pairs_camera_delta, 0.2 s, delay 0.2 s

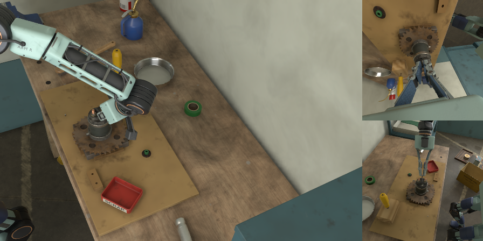R -226 -19 1257, -46 13 88, -76 44 -47, 8. Camera 1125, 8 -65 -76

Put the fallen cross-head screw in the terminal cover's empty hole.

position x=+2 y=+2 z=+5 rotation rx=+0.3 ry=-2.1 rz=-2.5 grip=-8
